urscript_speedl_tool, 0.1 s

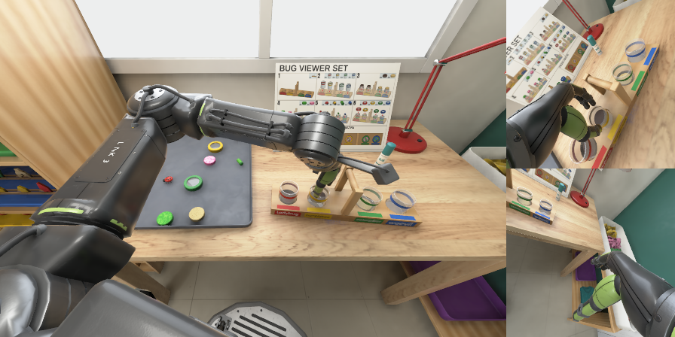R 497 272 -75, 0 100 0, 47 0 88, 96, tips 15 -12 123, 21 106 124, 4 106 125, -13 107 122, -28 104 102. L 176 363 301, 1 100 -1, -62 0 -79, 40, tips 15 -19 125, 24 -73 126, 6 -74 125, -10 -43 56, -22 -42 51. Base. Head 20 45. Camera 1191, 0 71 71, 100 0 0

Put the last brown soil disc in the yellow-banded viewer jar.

speedl(in_tool([-0.004, 0.000, 0.002, 0.00, 0.00, 0.00]), a=5) # right
rq_move(0) # right
set_thumb([0.000, 0.000, 0.000]) # right
set_index([0.000, 0.000, 0.000]) # right
set_middle([0.000, 0.000, 0.000]) # right
set_ring([0.000, 0.000, 0.000]) # right
set_little([0.000, 0.000, 0.000]) # right
speedl(in_tool([-0.078, 0.072, -0.082, -0.01, -0.01, 0.26]), a=5) # left
rq_move(112) # left
set_thumb([0.000, 0.000, 0.000]) # left
set_index([0.000, 0.000, 0.000]) # left
set_middle([0.000, 0.000, 0.000]) # left
set_ring([0.000, 0.007, 0.022]) # left
set_little([0.005, 0.006, 0.021]) # left
set_base([0.000, 0.000, 0.00])
set_head([0.00, 0.00])
